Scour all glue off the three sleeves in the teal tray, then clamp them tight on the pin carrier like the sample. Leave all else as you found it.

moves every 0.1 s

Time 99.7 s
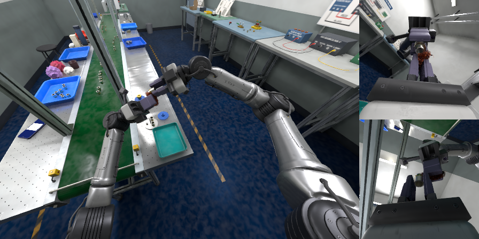C550 R473565345410539482534537414021e587578335 L475570339586455524485432428008e436613249 E462550

R499500498490504498500 L503501502504498501500
R499500498529487506500 L501497498486505497500
R498501498550477511500 L499495495477509496500
R498502498555476511500e497507500 L498493495476511495500
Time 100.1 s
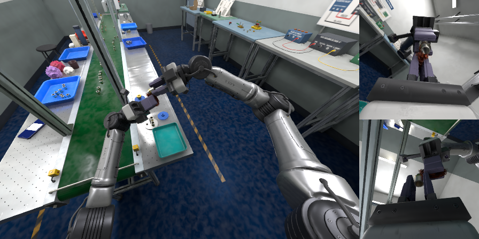C550 R472564344410539481539556427021e587579335 L475570338586457526481425436008e434613248 E462550

R499502500556476511500 L498492496476511495500
R500501500556476511500 L499492497476511495500
R499502500556476511500 L499492497476511495500
R499504500556476511500 L498490497477511494500
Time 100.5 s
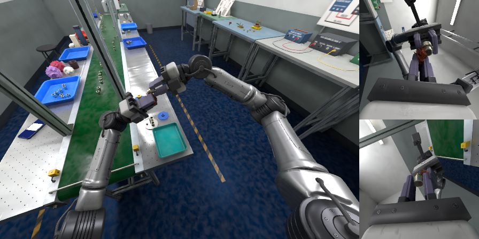C550 R472563344410538481538592505021e585582335 L475568337588460527468410471008e428610247 E462550

R499505501556476511500 L498489497477510494500
R499504501556476511500 L498490498477510494500
R499503500556476511500 L497492500477511495500
R499503499556476511500 L497492501477511495500
